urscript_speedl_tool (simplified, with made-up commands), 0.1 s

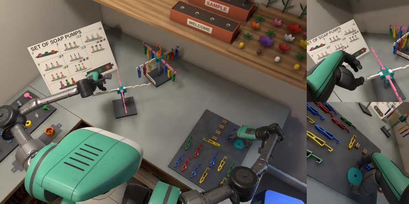R 424 1158 566, -1 100 0, -84 -1 54, 45, tips 15 15 124, 24 75 125, 6 74 125, -10 40 62, -21 39 57. L -246 955 775, 28 93 23, 34 12 -93, 20, tips 14 -29 124, 23 -65 125, 7 -64 125, -10 -40 66, -21 -39 60. Base. Camera 1181, 0 82 58, 100 0 0

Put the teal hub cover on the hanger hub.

right: speedl(in_tool([0.000, 0.000, 0.000, 0.00, 0.00, 0.00]), a=5)
right: rq_move(175)
right: set_thumb([0.000, 0.000, 0.000])
right: set_index([0.000, 0.000, 0.000])
right: set_middle([0.000, 0.000, 0.000])
right: set_ring([0.001, -0.003, -0.016])
right: set_little([0.000, 0.000, 0.000])
left: speedl(in_tool([0.000, 0.000, 0.000, 0.00, 0.00, 0.00]), a=5)
left: rq_move(202)
left: set_thumb([0.000, 0.000, 0.000])
left: set_index([0.000, 0.000, 0.000])
left: set_middle([0.000, 0.000, 0.000])
left: set_ring([0.000, 0.000, 0.000])
left: set_little([0.000, 0.000, 0.000])
set_base([0.000, 0.000, 0.00])
